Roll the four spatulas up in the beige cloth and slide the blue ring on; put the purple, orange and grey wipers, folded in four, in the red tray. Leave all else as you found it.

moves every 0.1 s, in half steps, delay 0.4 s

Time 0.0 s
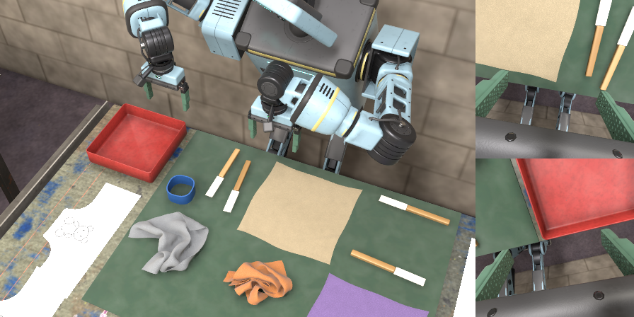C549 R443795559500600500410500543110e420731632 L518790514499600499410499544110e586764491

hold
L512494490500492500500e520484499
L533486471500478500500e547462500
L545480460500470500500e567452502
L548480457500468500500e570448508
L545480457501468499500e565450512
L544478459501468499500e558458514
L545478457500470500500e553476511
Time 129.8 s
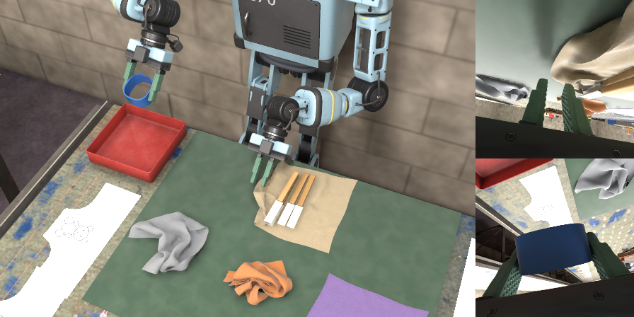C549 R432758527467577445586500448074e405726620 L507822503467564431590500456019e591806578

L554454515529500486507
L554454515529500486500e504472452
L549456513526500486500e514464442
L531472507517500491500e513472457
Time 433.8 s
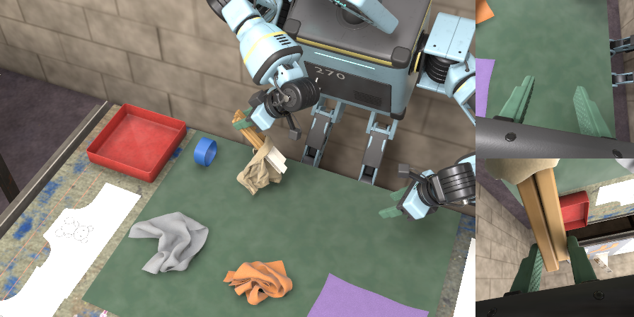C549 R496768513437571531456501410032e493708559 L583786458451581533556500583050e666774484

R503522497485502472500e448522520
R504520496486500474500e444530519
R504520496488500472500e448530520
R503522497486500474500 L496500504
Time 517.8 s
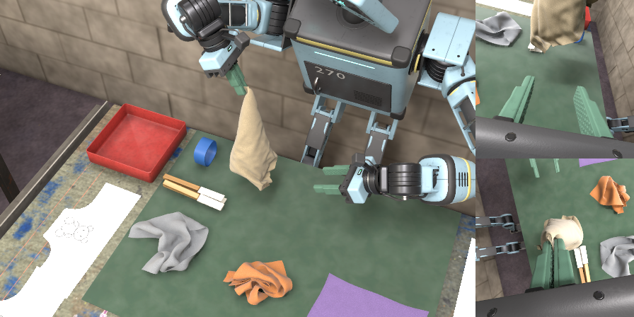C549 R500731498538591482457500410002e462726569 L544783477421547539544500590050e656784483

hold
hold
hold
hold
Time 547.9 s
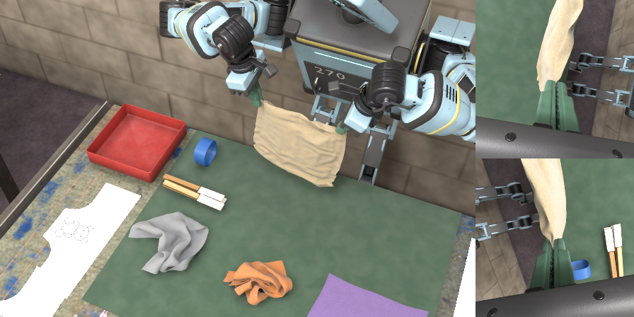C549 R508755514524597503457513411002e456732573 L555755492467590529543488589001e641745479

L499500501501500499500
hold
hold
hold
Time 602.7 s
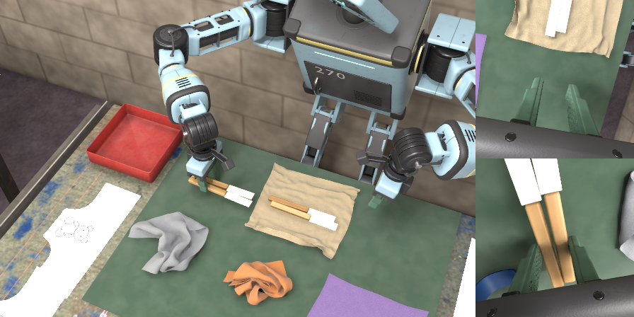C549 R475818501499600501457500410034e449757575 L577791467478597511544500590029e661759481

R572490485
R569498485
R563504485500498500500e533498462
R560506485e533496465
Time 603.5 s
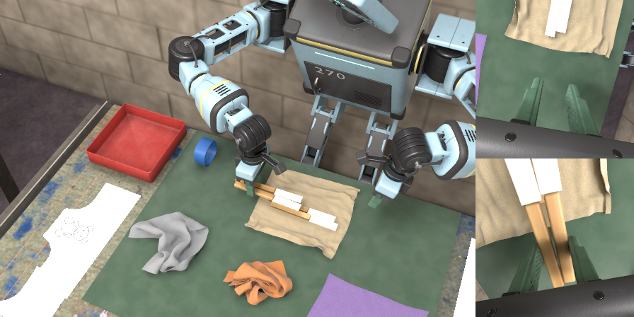C549 R506815495500600501459501409034e461755559 L577791467478597511544500590029e661759481

R558506485
R538512492
R518516495
R507518496
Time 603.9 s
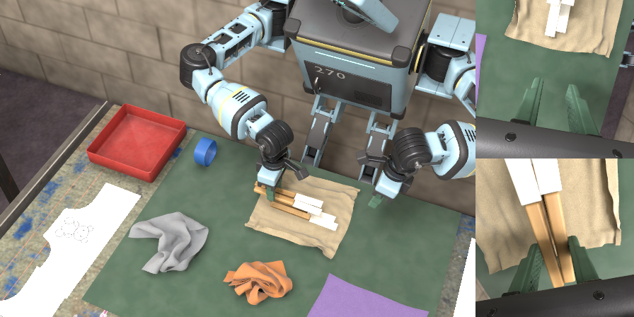C549 R519817492500600501460501408034e469755551 L577791467478597511544500590029e661759481

R507518496
R508518497
R508516497
R504510498
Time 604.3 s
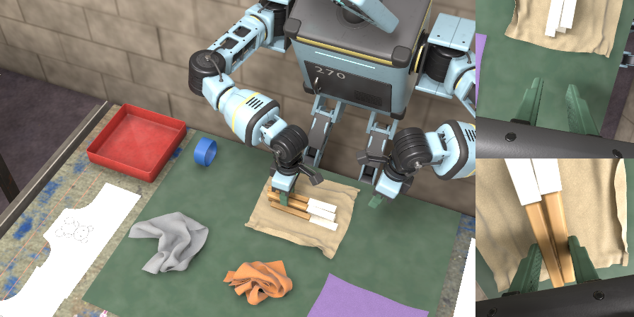C549 R527819490500600501460501408034e475757547 L577791467478597511544500590029e661759481

hold
hold
hold
hold
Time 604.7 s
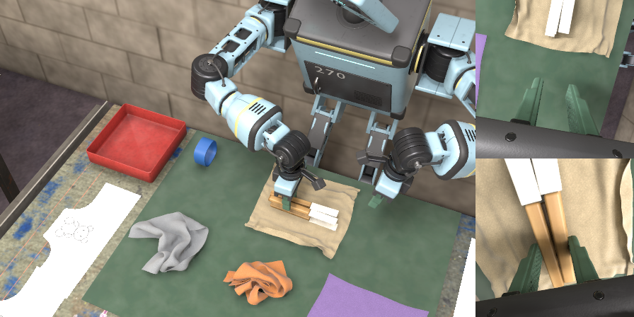C549 R528823489500600501460501408034e476759545 L577791467478597511544500590029e661759481

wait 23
R500504500
R499508499e501496499
R499510499
R500508497
hold
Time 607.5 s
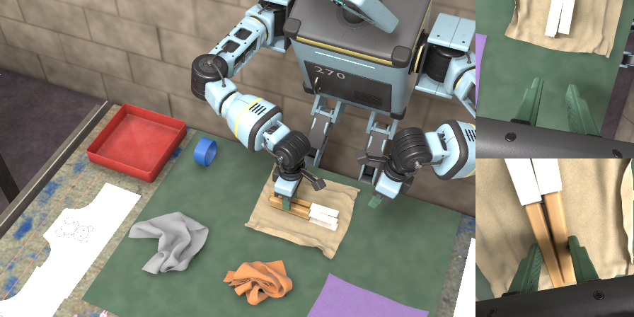C549 R528823489500600501460500408034e476760545 L577791467478597511544500590029e661759481

R500502500
hold
hold
R500502500
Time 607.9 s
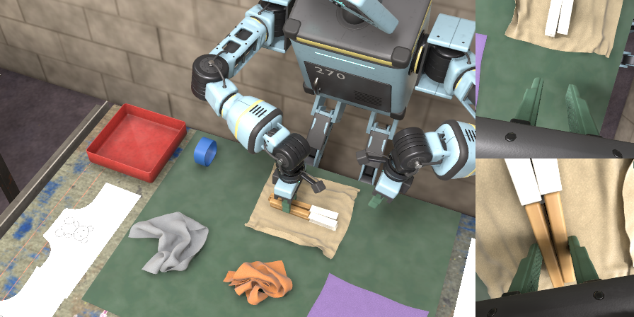C549 R528825488500600501460501408034e477760545 L577791467478597511544500590029e661759481

hold
R500502500
hold
hold
hold
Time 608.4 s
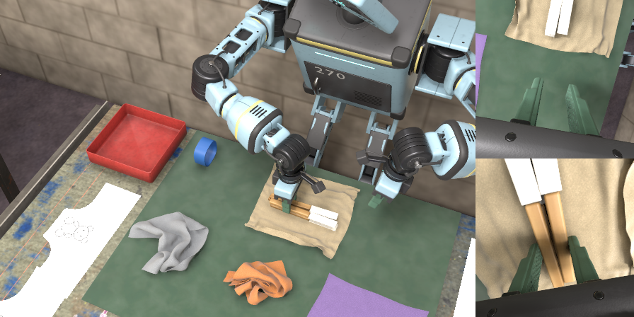C549 R528826488500600501460500408034e477760545 L577791467478597511544500590029e661759481

hold
hold
hold
hold
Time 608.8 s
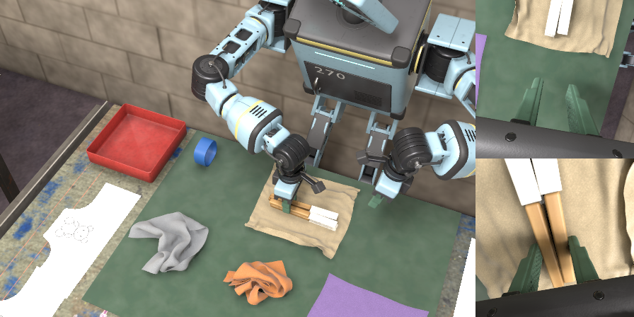C549 R528826488500600501460501408034e477760545 L577791467478597511544500590029e661759481

hold
R500502500500500500514
R500500500500500500503
hold
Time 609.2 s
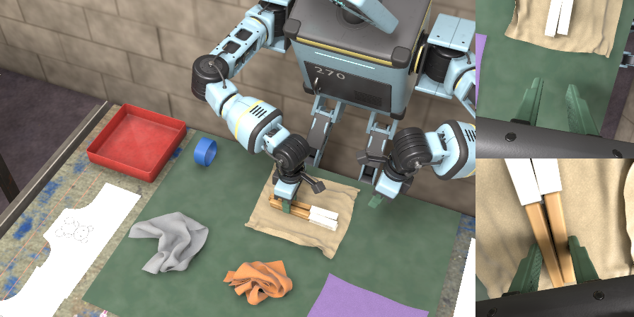C549 R528826488500600501460501408034e477760545 L577791467478597511544500590029e661759481

R500498500500500500497
R500498500500500500505
hold
R500500500500500500504
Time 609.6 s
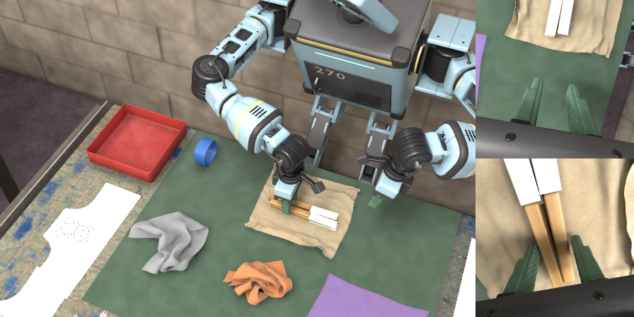C549 R528826488500600501460501408037e477760545 L577791467478597511544500590029e661759481

hold
hold
R499490501
R500472503
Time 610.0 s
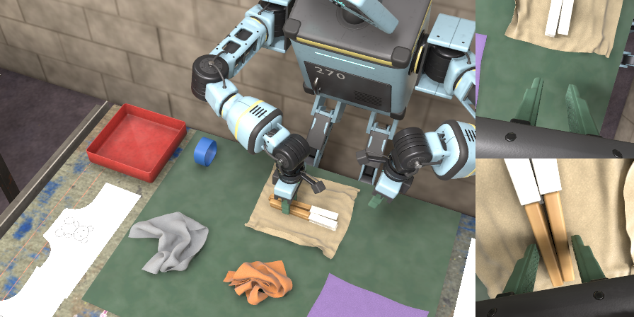C549 R528826488500600501460501408042e477760545 L577791467478597511544500590029e661759481

R500460503
R499458504
R499470504
hold
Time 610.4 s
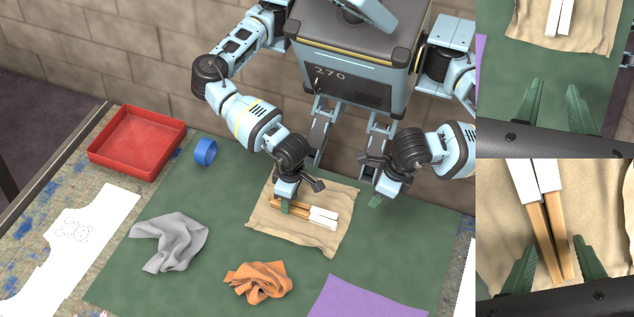C549 R528824489500600501460501408046e476760545 L577791467478597511544500590029e661759481

hold
hold
hold
R497492524500498500495 L491520530496498493500
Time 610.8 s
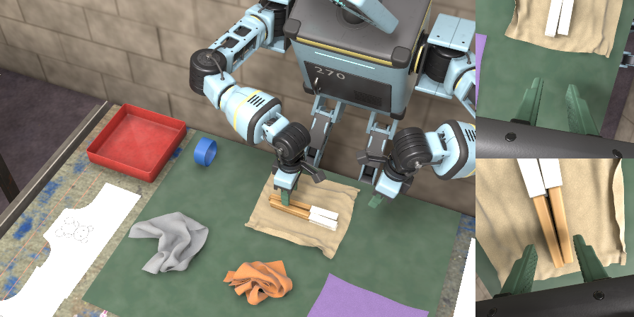C549 R528816490500600501460500408046e476756546 L577791467478597511544500590029e661759481

R490486551500498500489 L484542559491498483500
R486482561e463478531 L478550570491498480500
R488482560500502500495e464478532 L477548569491496480500
R491484560 L481548567491496480500
R491488560 L482548566492498482500
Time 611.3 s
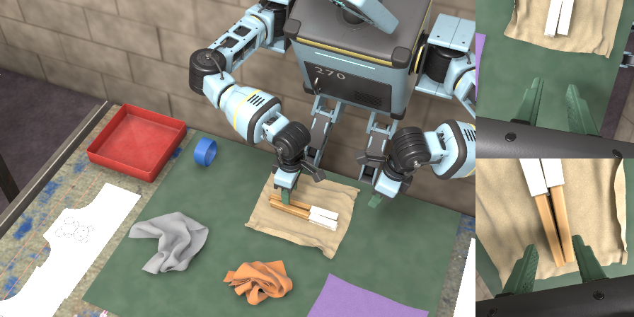C549 R528816491500600501460501408041e474755547 L576793469480598510543500590029e660760481

R495504553 L489544558497500489500
R502524545503498500497 L496542548498500496497e480512498
R507532542 L501542542e490514499
R508530541500500500500 L500542544e493520499
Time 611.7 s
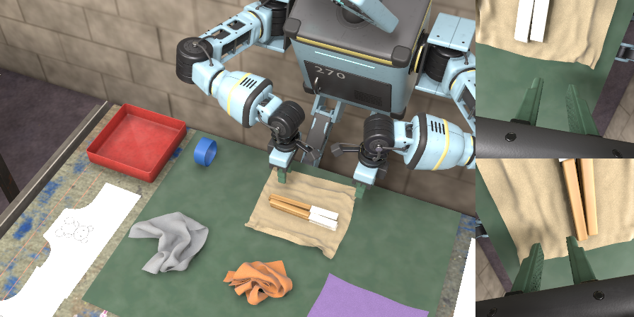C549 R525812505500600500460500408030e466752554 L572804484495600502541500591029e651761479

R506530541 L499542542e490522499
R504528539 L499538540
R502518524 L501522525
hold
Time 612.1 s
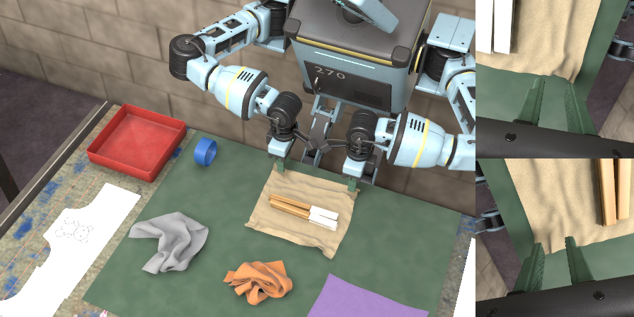C549 R525815515500600501461501408027e461753559 L570812495500600499540500592026e645764478

hold
R500500500
R500502500 L499502499
R497512494 L497512494
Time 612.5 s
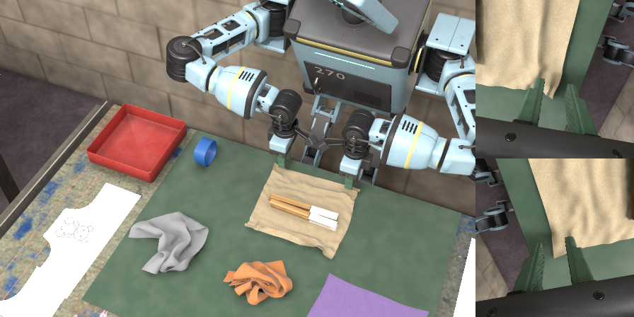C549 R526821523500600500460500408027e459756561 L570821504500600500540500592026e643768478

R494522489 L495522490
R494526486 L494524489
R494524486 L495522490
R497518492e503502497 L498518493
R499512499 L500512497
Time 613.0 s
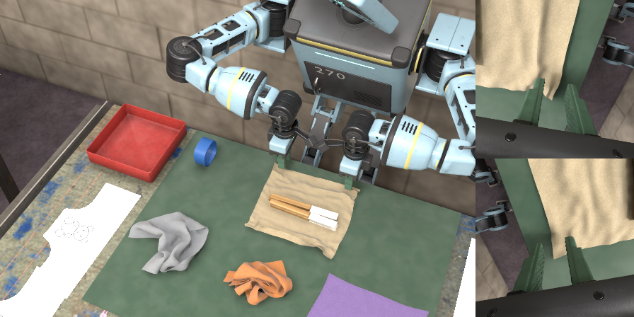C549 R526823523500600501460501408027e459757560 L570823504500600500540500592026e643769478

R500508500 L500508500500500500497
R500508500 L499508501
R500506500500500500497
R500502500500500500509 L500504500
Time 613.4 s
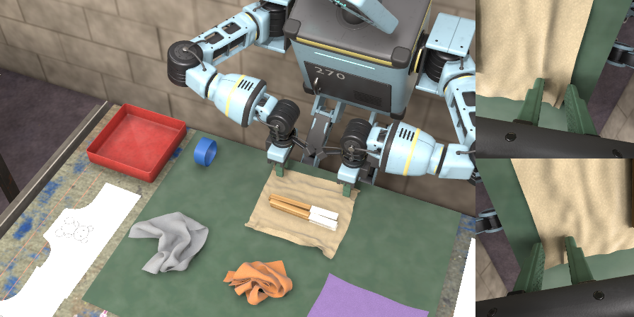C549 R525828520500600501460501408027e459759560 L569827501500600500540500591026e642771478

hold
hold
hold
L500504500501500501503
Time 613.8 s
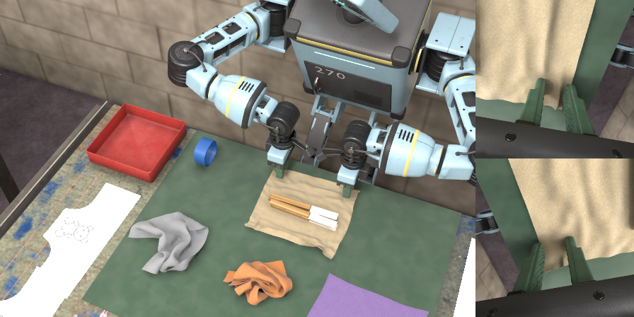C549 R525829520500600501460501408026e460760560 L569828501500600500540500592023e642772478

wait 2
R500502500
R500504500500500500496 L500504500501500499495
R499504499 L499504499
R499504499500500500496 L500504497500500500496
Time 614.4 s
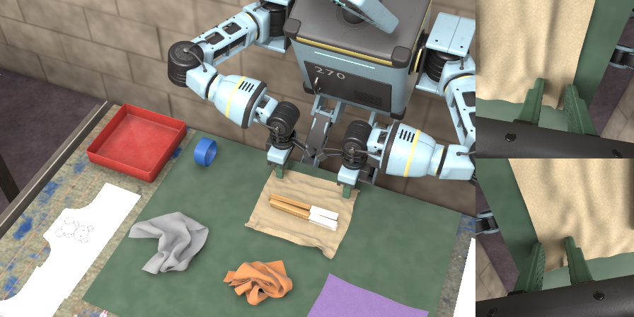C549 R525829520500600501460501408026e460760560 L569828501500600500540500592026e643772478

R498504496 L498504496
R498504496500500500497 L498504496501500499497
R497504494 L498504496
R497504494501500499497 L498504496500500500496
L498504496
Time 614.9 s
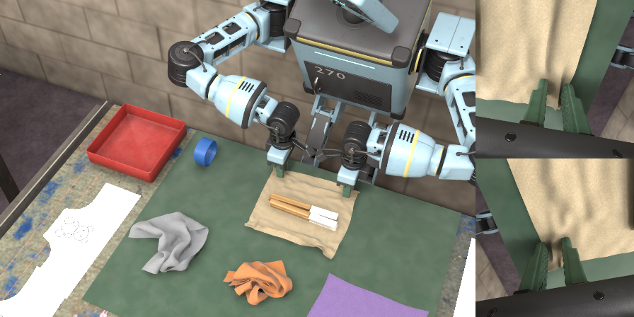C549 R525829520500600500460500408019e460760560 L568828501500600500540500592018e643772478

R497504497501500501497 L498504496500500500497
R497504494 L497504494
R497504494500502500497 L498504496500500500497
R497504494 L500504494
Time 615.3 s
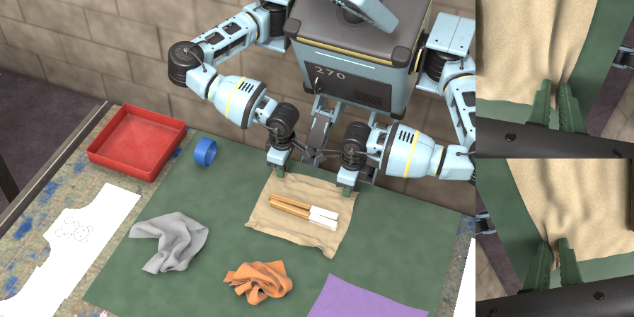C549 R524829519500600500461500408012e460760560 L568828501500600500540500592011e642772478

R496504496500500500500 L500504494
R497504494 L498504493
hold
R497504497 L498504496
